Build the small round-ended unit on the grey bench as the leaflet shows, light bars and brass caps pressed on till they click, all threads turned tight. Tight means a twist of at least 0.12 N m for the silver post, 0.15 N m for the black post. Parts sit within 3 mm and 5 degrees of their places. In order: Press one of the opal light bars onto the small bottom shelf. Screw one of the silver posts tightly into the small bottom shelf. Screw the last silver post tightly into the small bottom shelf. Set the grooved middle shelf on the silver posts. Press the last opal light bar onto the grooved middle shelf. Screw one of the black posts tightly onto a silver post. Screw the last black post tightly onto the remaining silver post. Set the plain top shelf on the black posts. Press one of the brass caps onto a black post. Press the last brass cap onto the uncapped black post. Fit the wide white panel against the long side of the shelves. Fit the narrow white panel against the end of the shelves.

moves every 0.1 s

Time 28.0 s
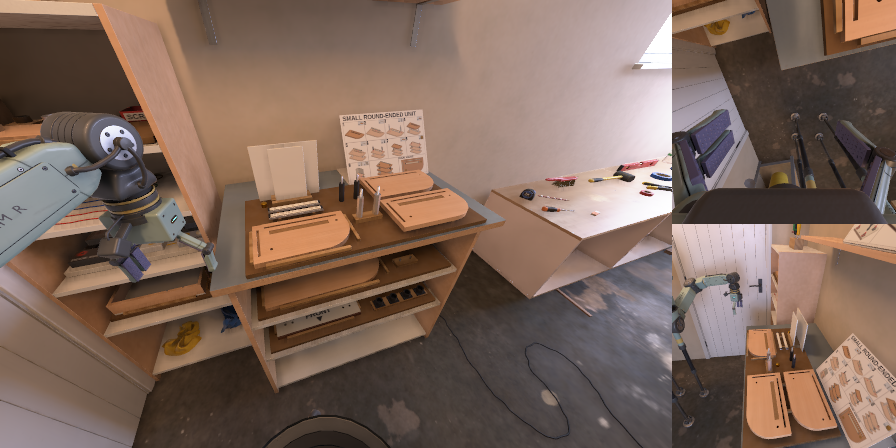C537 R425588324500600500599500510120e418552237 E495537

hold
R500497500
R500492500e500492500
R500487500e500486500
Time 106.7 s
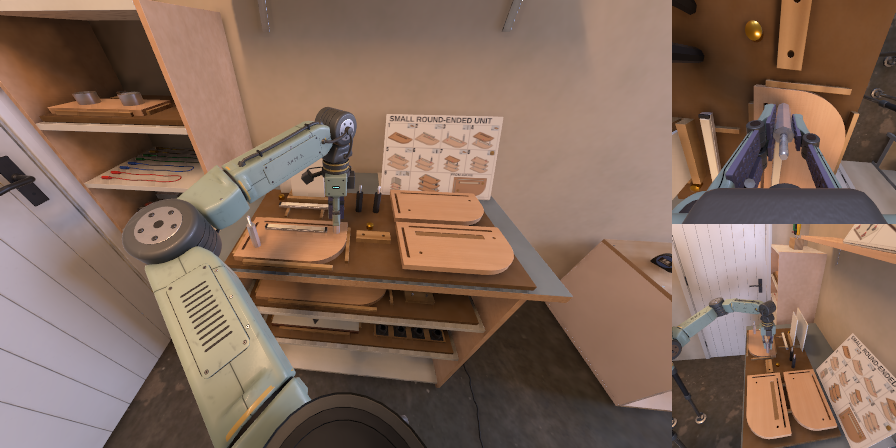C540 R502602377501600500491500400020e444562311 E505540

R500501500501560500500e500495498
R500501500501561500500e499497498
R500501500501560500500e499504501
R501501500501561500500e499497498
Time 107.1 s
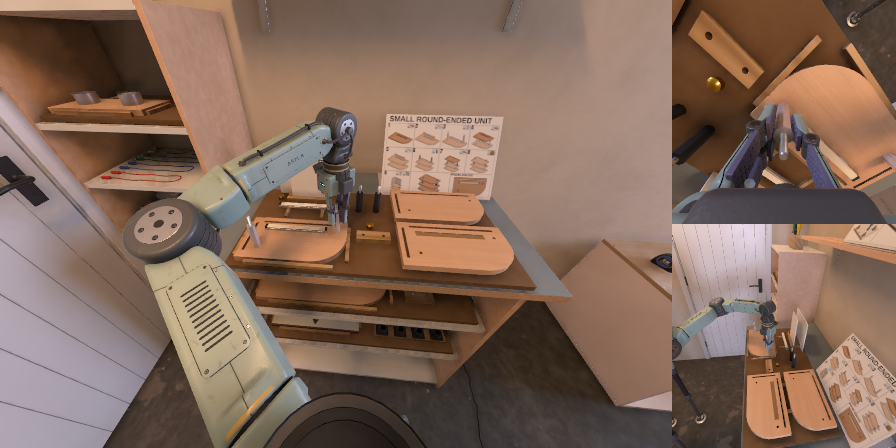C540 R502603377500600500417500444020e444562311 E505540

R501501500501561500500e499498498
R500501500501561500500
R500501500500560500500e500511504
R500501500500557500500
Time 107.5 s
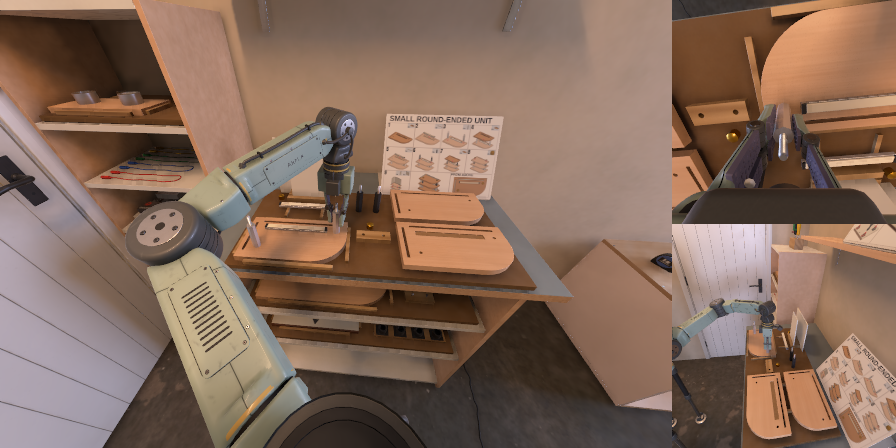C540 R502602377500600500405500530020e444563311 E505540

R500501500500536500500
hold
hold
R500501500500500500500
hold
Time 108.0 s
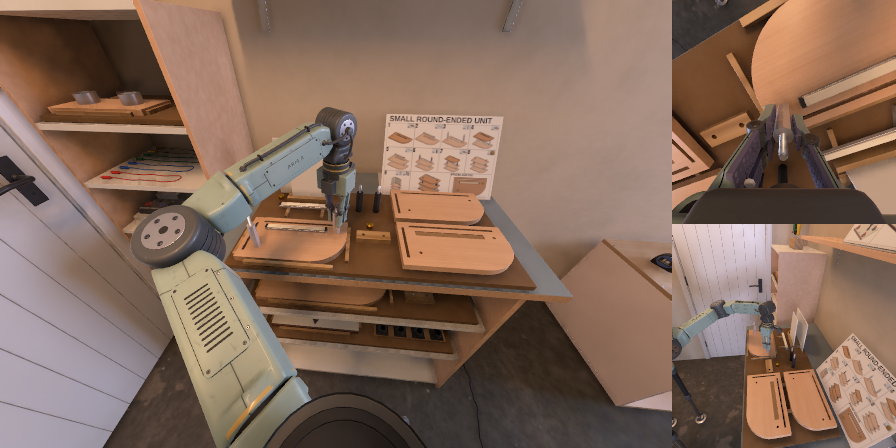C540 R502603377500600500413500550020e444566312 E505540

R500501500500496500511
R500501500500475500500e500493498
R500501500500452500500
R500499500500442500500e500488496
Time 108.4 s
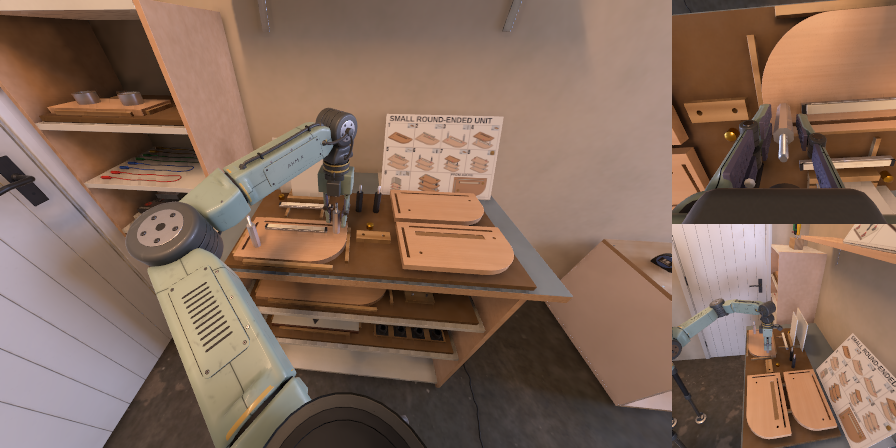C540 R502603377500600500401500516031e444564311 E505540

R500499500500440499500
R500499500500441499500e500489496
R500500500499439500500e501486495
R500500500499440500500
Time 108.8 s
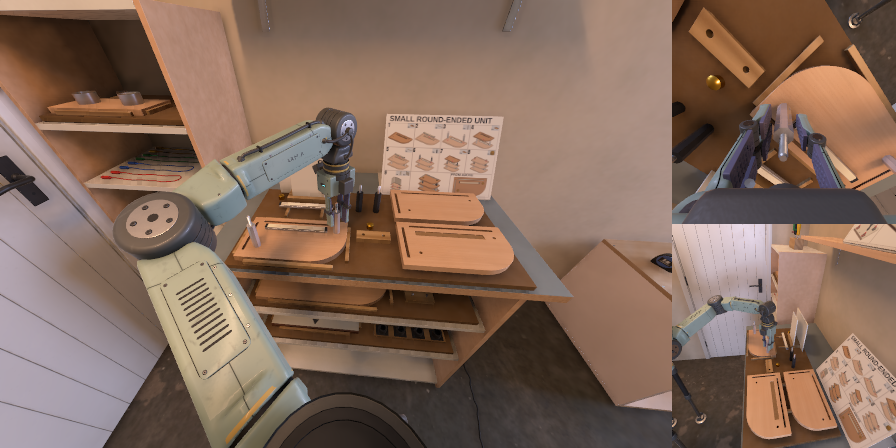C540 R502603377500600500434500425031e444558309 E505540

R500500500500439500500e502485495
R500500500500440500500
R500499500500439500500e503484495
R500500500500440499500e501494498
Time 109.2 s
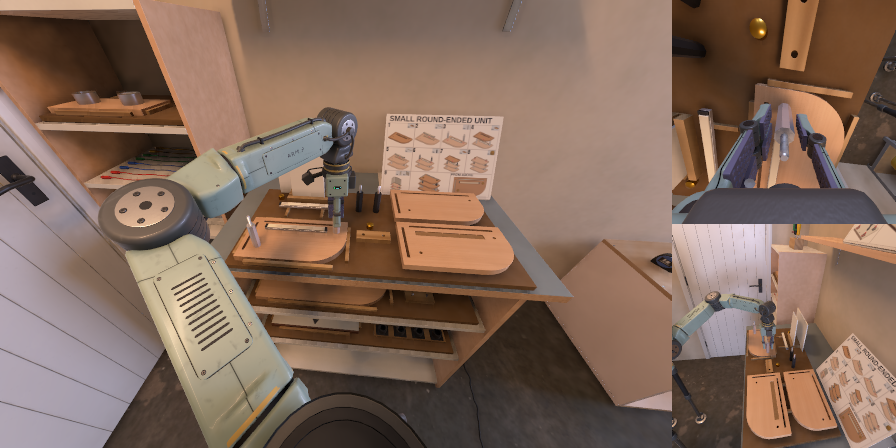C540 R502603377500600500506500400031e445552307 E505540

R500500500500441499500
R500500500500440500500
R500500500499440500500e500501501
R500500500499440499500
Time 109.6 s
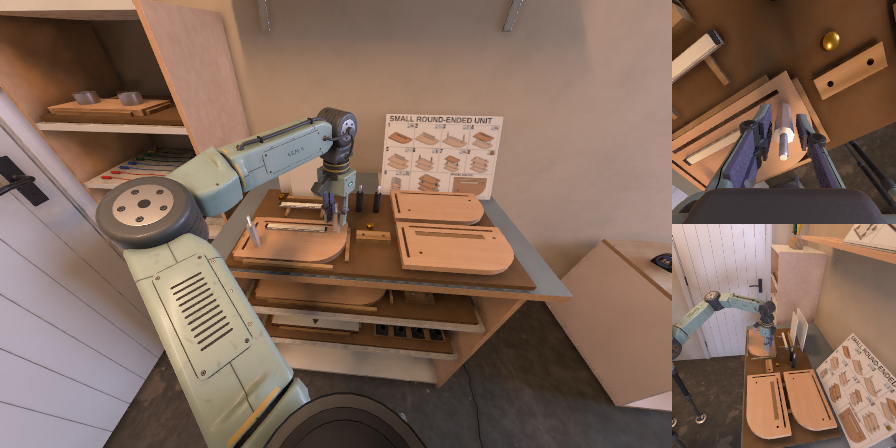C540 R502603377500600500581500442031e445551307 E505540

R500501500500440499500e499504501
R500500500500439500500
R500500500499439500500
R500499500499440500500e500501501
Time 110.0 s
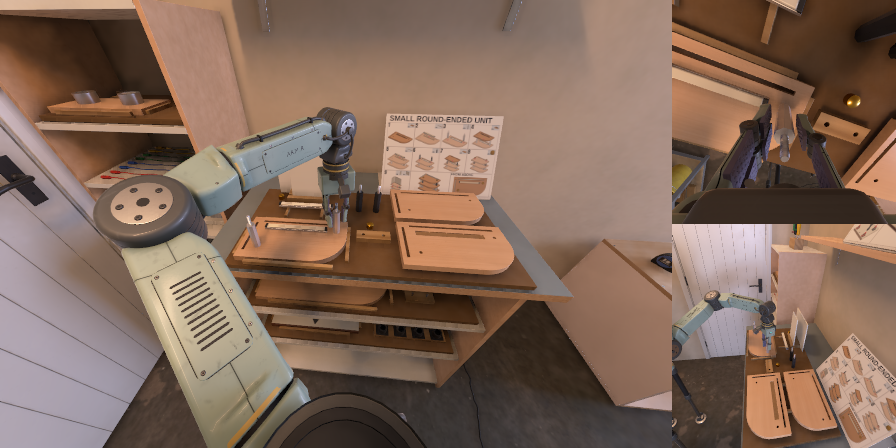C540 R502603377501600500596499527031e445550307 E505540

R500500500500440500500
R500501500500439500500e499503501
R500500500500440500500
R500500500500441500500e500502501
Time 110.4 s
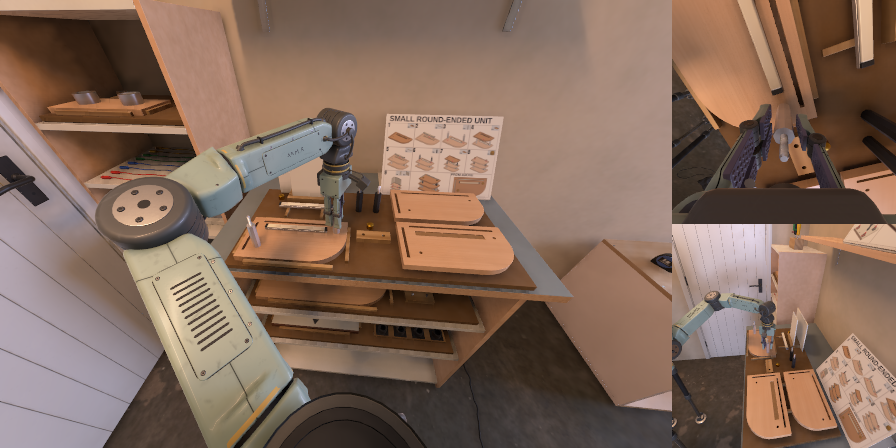C540 R502603377500600501530499596031e445551307 E505540

R500499500500448500469e499504501
R500500500500489499500
R500500500500533500500
R500501500500556500500e498514505
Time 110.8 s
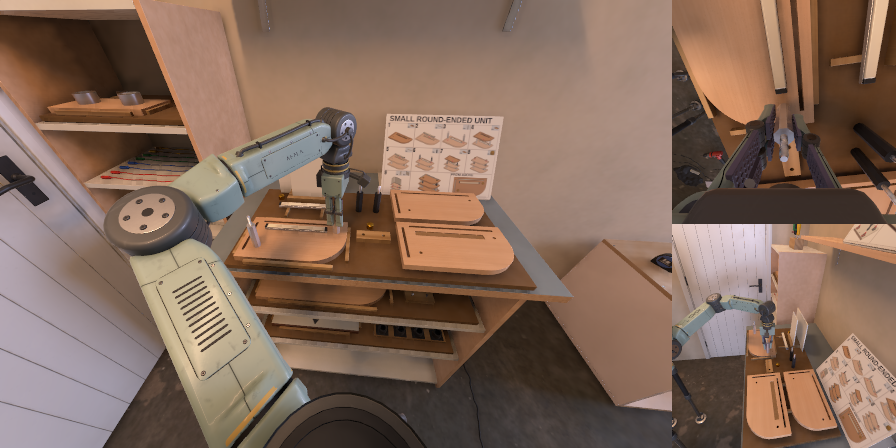C540 R502603377501600501532499595021e444555308 E505540

R501500500500560500500
R500500500500560500500e499512504
R500500500500560500500
R500500500501560500500e500510504
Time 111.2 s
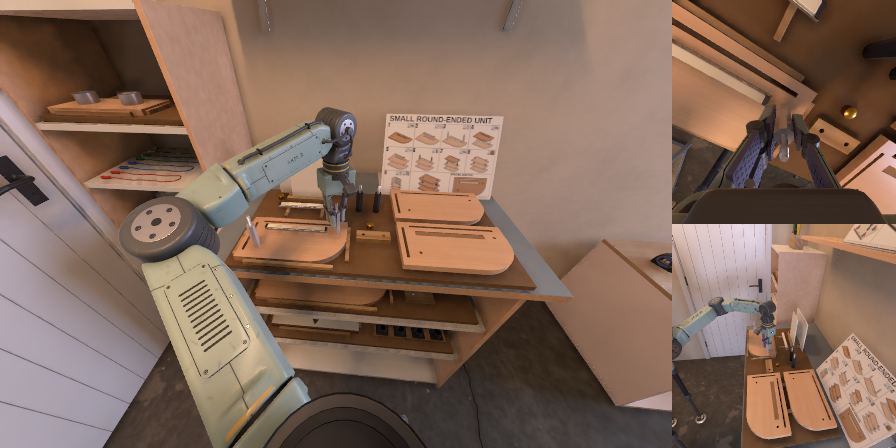C540 R502603377501600500594499533020e444561310 E505540

R500500500501560500500e499505501
R500500500501559500500e500497499
R500500500501559500500e499500499
R500500500501560500500e500503501
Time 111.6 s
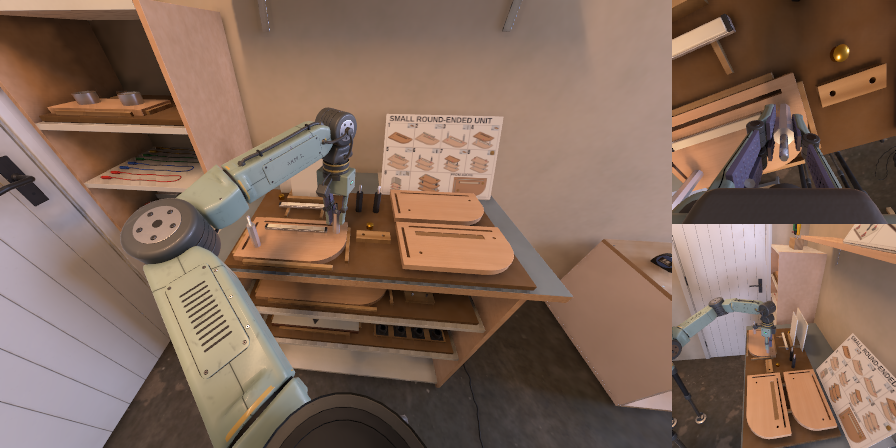C540 R502603377501600500586499448020e443562310 E505540

R500500500501561500500e500496499
R500500500501561500500e500497499
R500500500501561501500
R500500500501561501500e500500500
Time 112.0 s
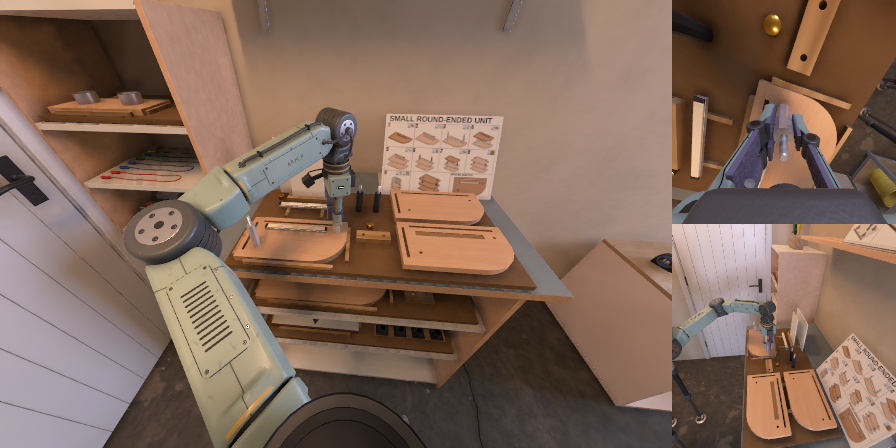C540 R502603377501600500513500401020e444563311 E505540

R500500500501560500500e500496499
R500500500501561500500e499500499
R500500500501560500500e500500500
R500500500501561500500e500497499
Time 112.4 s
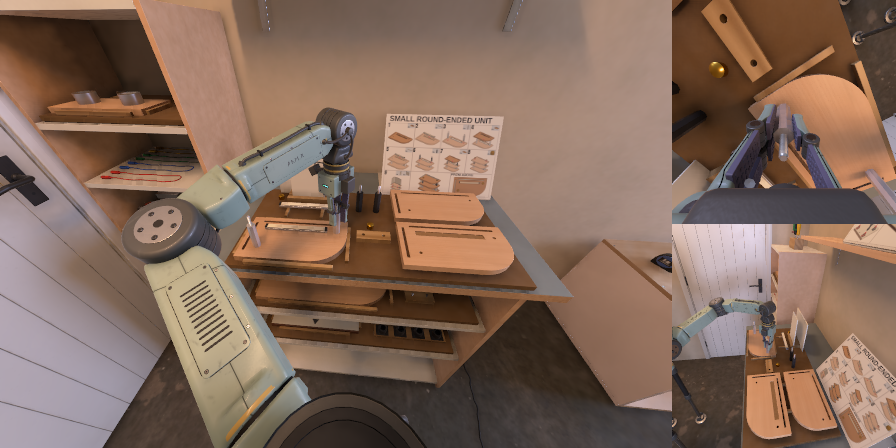C540 R502603377500600500431500428020e444562310 E505540

R500500501501560500500e499500499
R500500501501560500500e499505501
R500500501501560500500e500497499
R500500500501560499500e498500498
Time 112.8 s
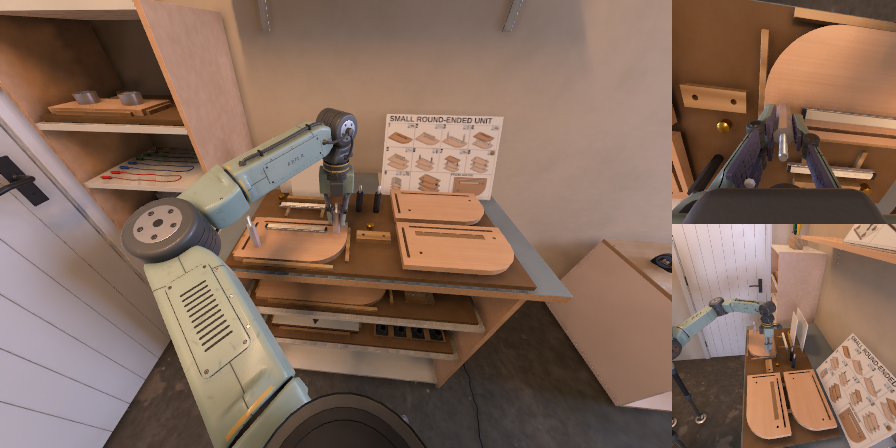C540 R502603377500600500400500508021e444561310 E505540

R500500500500492500500e500502501
hold
hold
hold
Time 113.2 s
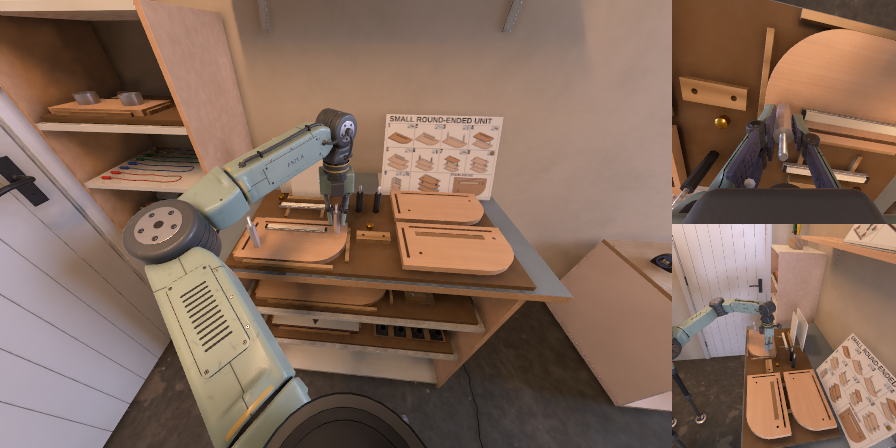C540 R502603377500600500401500490020e444562310 E505540

hold
R500500500500508500500
R500500500500516500500
R500500500500519500500
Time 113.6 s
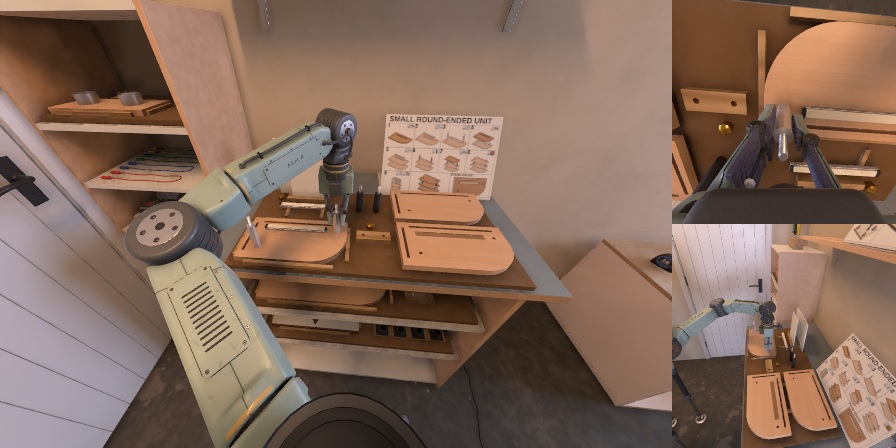C540 R502603377500600500400500504020e444563311 E505540

R500500500500517500500
R500500500500513500500e501500501
R500500500500509500500
hold
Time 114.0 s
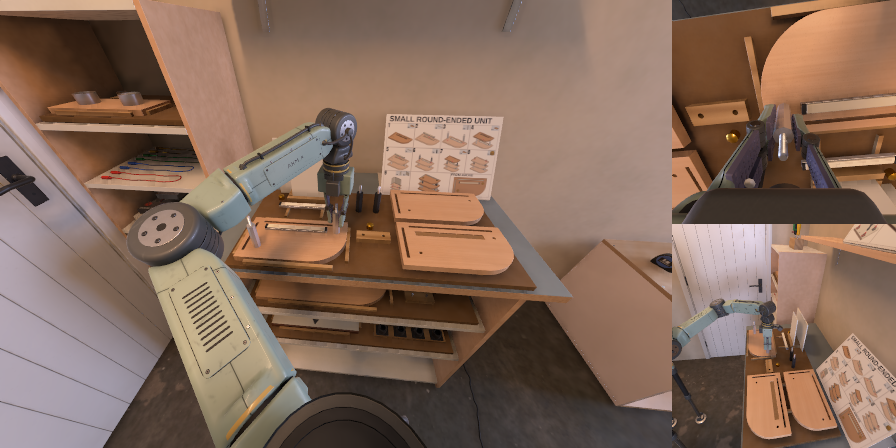C540 R502603377500600500402500520020e444564311 E505540

hold
R500500500500501500520
hold
hold
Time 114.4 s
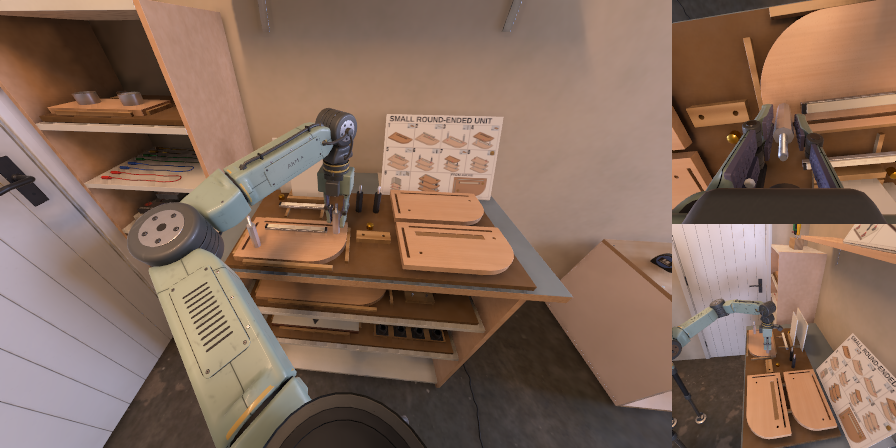C540 R502603377500600500402500521027e444564311 E505540

hold
hold
hold
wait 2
R500490500500487500500
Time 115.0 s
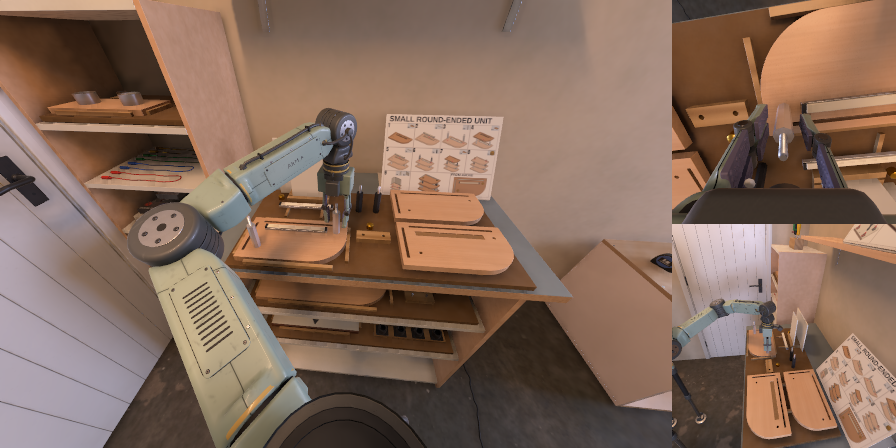C540 R502603377500600500402500521040e444564311 E505540

R500479500500473500500e504483498
R501468499500461500500e507474497
R500463499500454501500e509471496
R500464500500455501500e510472495
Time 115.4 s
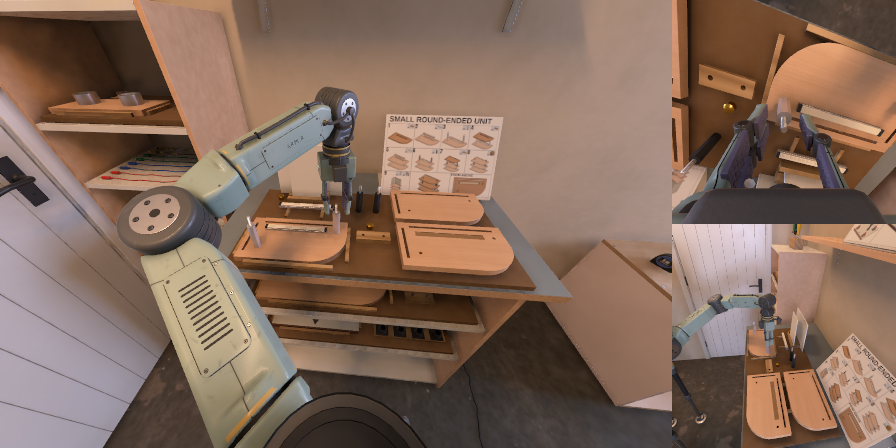C540 R502591377500600500405500469040e446555310 E505540

R501467501500458499500e510475495
R506476501501464495500e503485494
R512485503504468490500e496494493
R518494504507471485500e487503490
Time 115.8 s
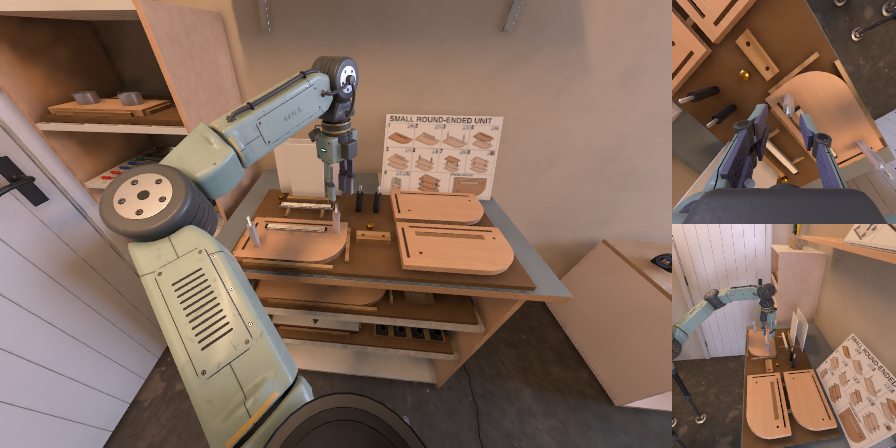C540 R504580377506600504436507424040e448547307 E505540

R523499505509473481500e481510487
R525500506509475479500e478513485
R525501506510475479500e478514484
R525501506510474479500e479513483
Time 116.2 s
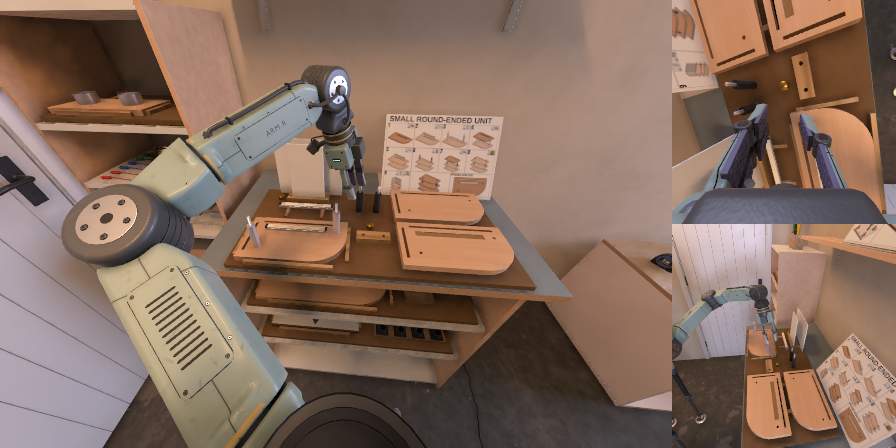C540 R515580380529593524475532408040e440552301 E505540

R525501506510475479500e481512483
R525500507511475479500e484507483
R524501507511474479500
R524501506511474478500
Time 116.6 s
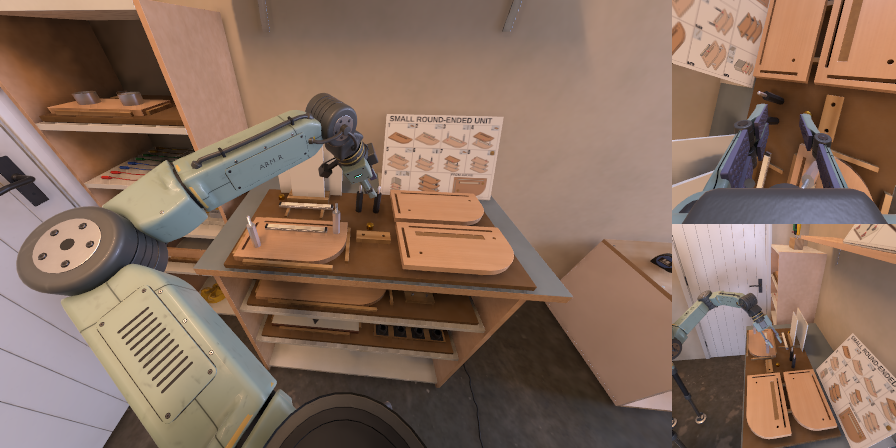C540 R525580383540576551522546414040e433554295 E505540

R524501505510475479500e496505497
R524501505510475479500e500513508
R525501506511474479500e506515518
R524500506511474478500
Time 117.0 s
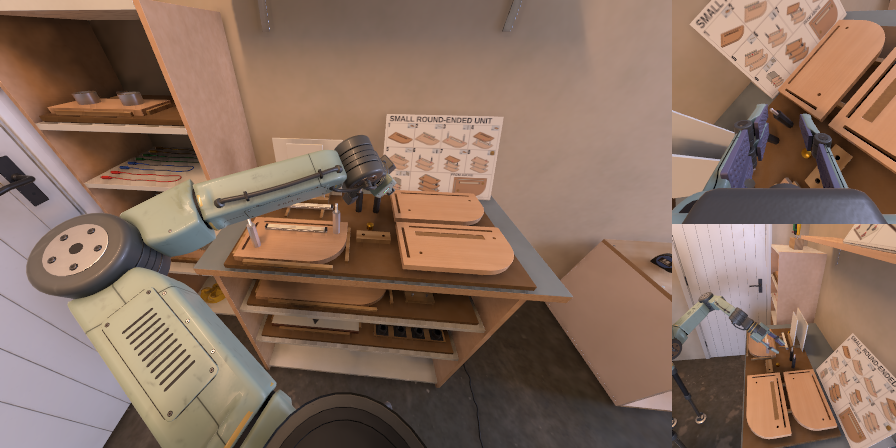C540 R534580385537557573560545434040e434558297 E505540

R524499506510475478500
R524499506510474478500
R522500506510475480500
R517499504509480484500
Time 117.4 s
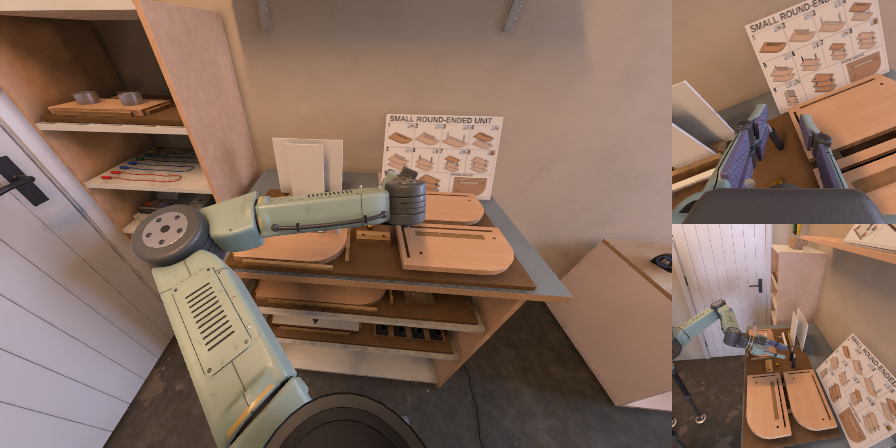C540 R545580388518533593593526473040e446566314 E505540

R511499502506486489500e528506523
R505499501503492494500e516501512
Re506500504
hold
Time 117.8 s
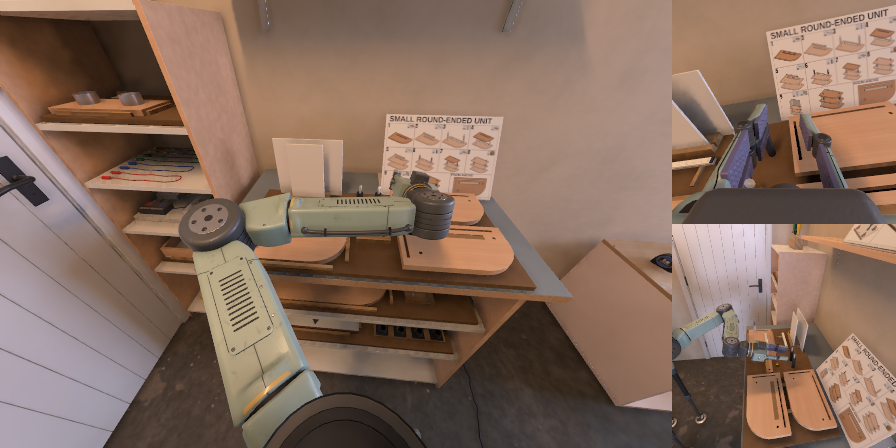C540 R548580388508526596598517487040e454568320 E505540

hold
hold
R500500500 B499500500
B492499500
B480497500
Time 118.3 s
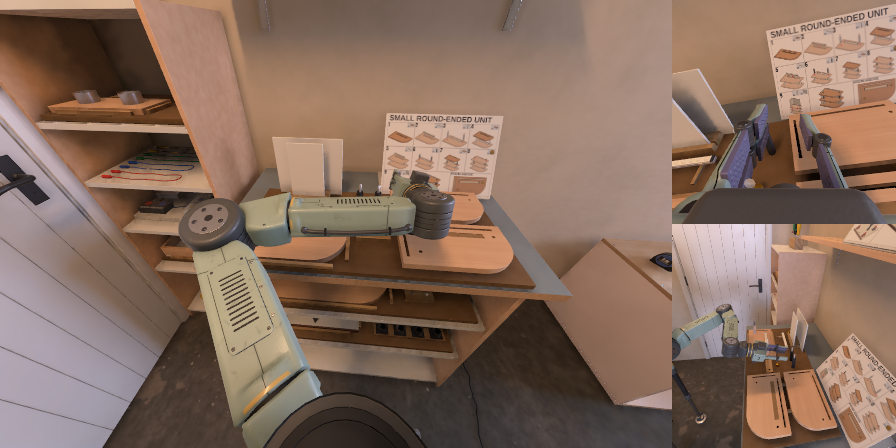C540 R548580388508526596598517487040e454568321 E505540

B465495500
B453493500
B445492499
B440491499
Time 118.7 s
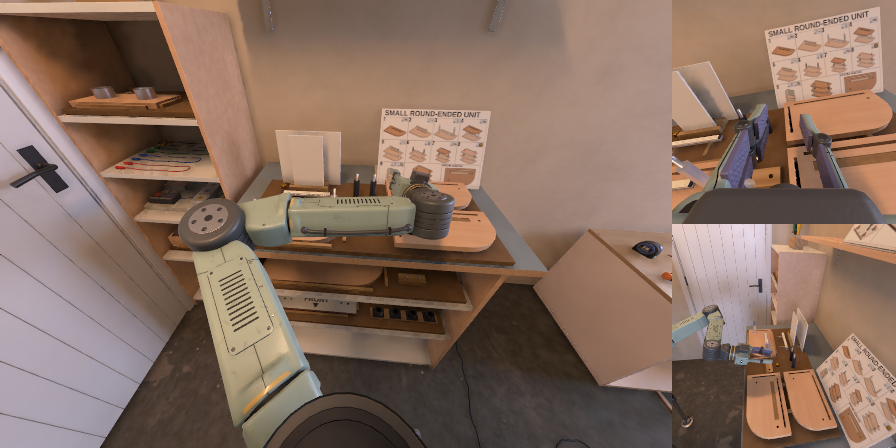C540 R548580388508526596598517487040e454568320 E505540

B440492499
B444492500
B452493500
B465495500
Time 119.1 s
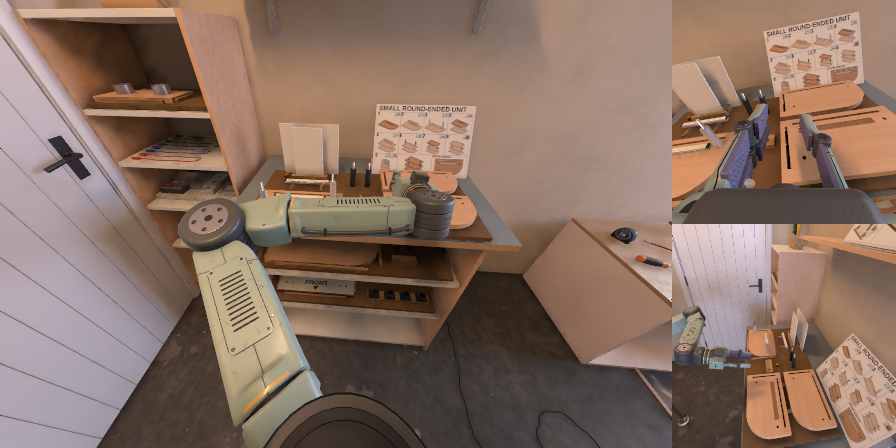C540 R548580389508526596598517487040e453568323 E505540

B479497500
hold
hold
hold
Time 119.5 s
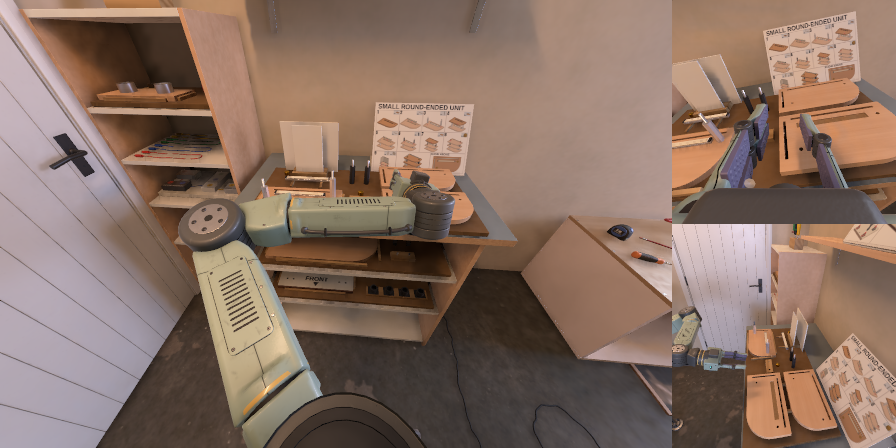C540 R548580388508526596598517487040e454568320 E505540

hold
hold
hold
hold
Re501508502
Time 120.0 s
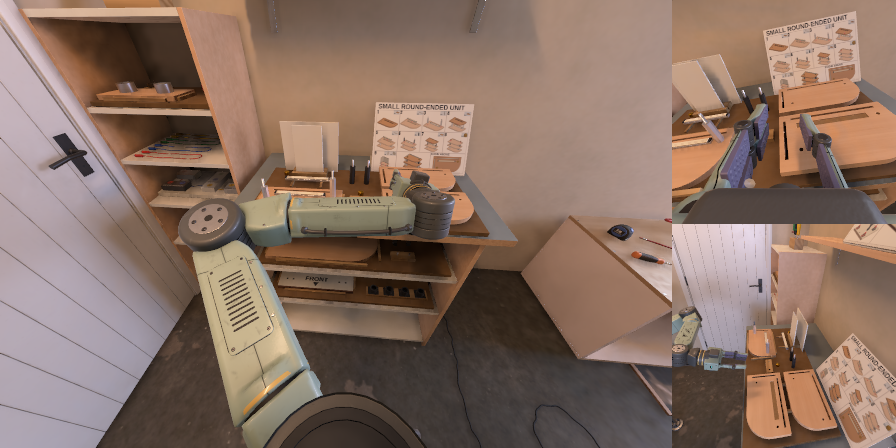C540 R548580388508526596598517487040e454568320 E505540

Re501529506
Re504548509
hold
R501500500e515553508
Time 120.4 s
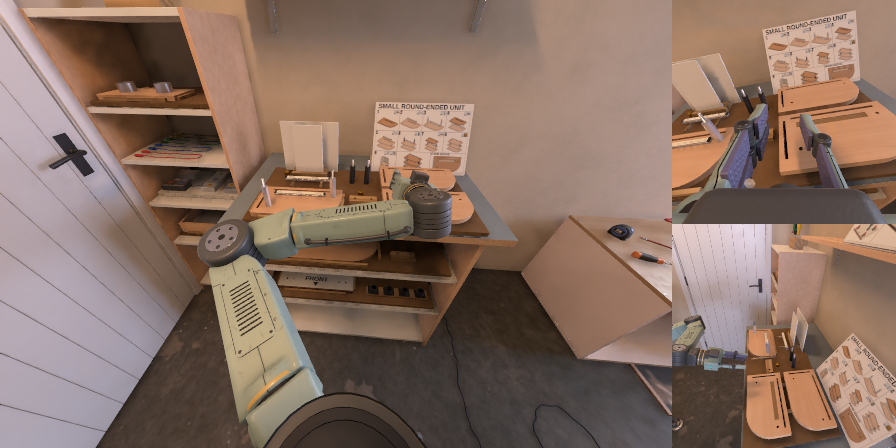C540 R548580388508527596598517487040e455582323 E505540

Re521567508
Re523561504
Re523549501
Re526548499
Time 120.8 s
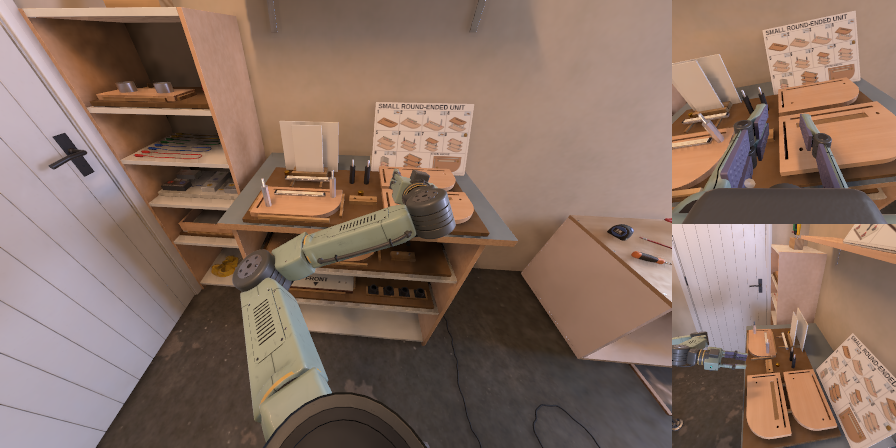C540 R548580388508526596598517487040e464607325 E505540

Re529546497
Re531542495
Re533538494
Re534536492
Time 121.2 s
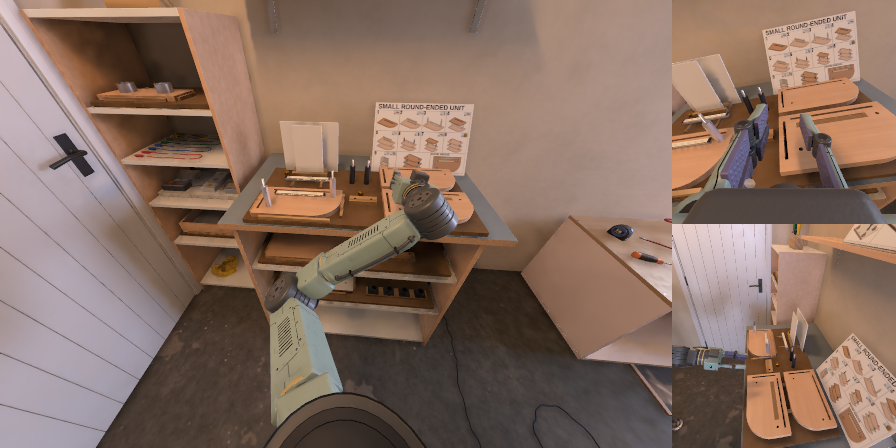C540 R548580388508526596598517487040e477625323 E505540

Re535533491
Re536529490
R500499500e536526489
Re536523488
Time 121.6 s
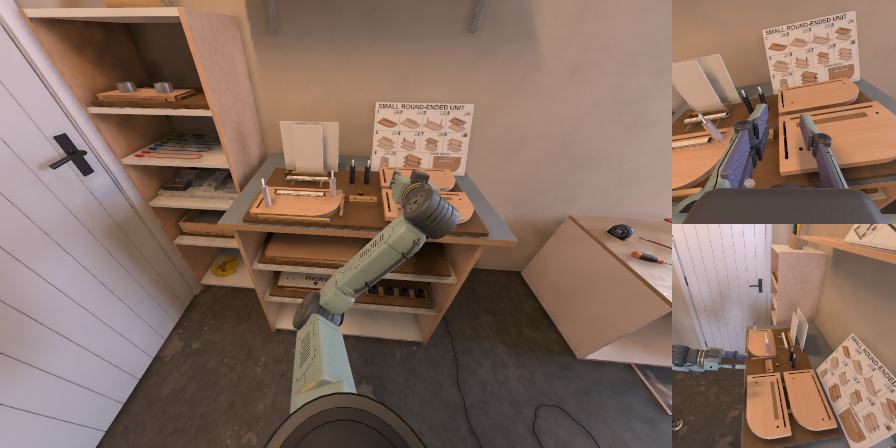C540 R548580388508527596598517487040e493638319 E505540

Re536521487
Re535518486
Re535516486
Re534513486
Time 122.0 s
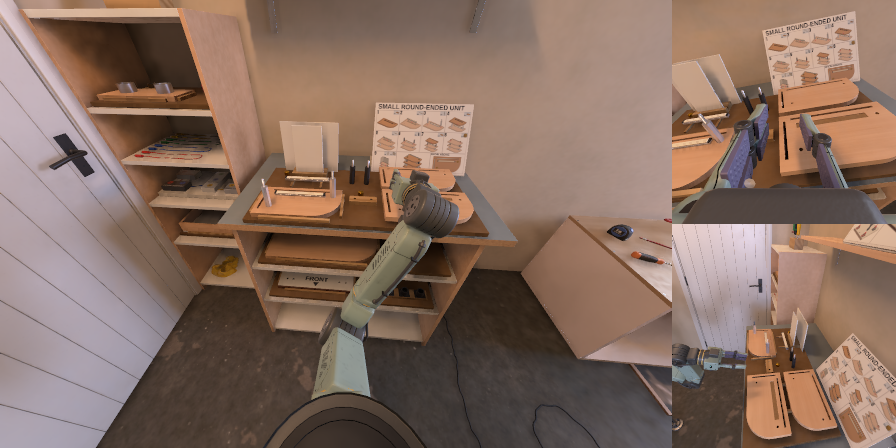C540 R548580388508526596598517487040e508646314 E505540

Re533511486
Re532508486
Re532507486
Re529505487
